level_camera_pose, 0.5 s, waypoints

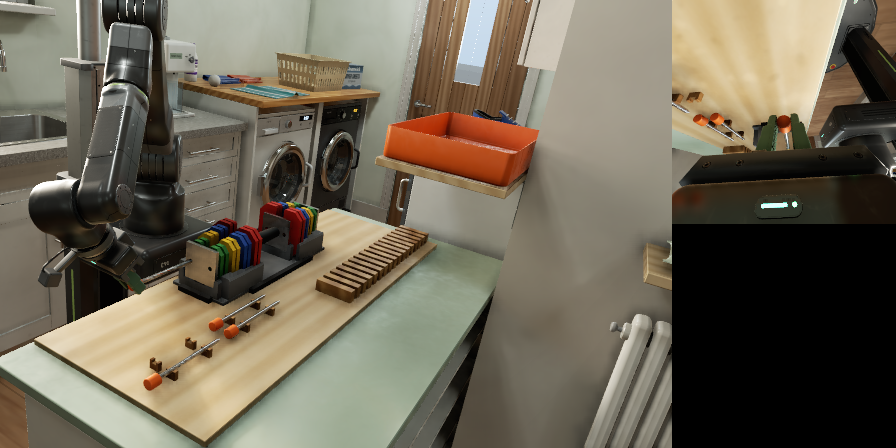R -306 491 869, 28 81 51, -87 0 49, 19. Base. Camera 573, 5 35 94, 99 -14 0
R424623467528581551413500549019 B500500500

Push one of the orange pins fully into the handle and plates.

R432623482528581551413500549010
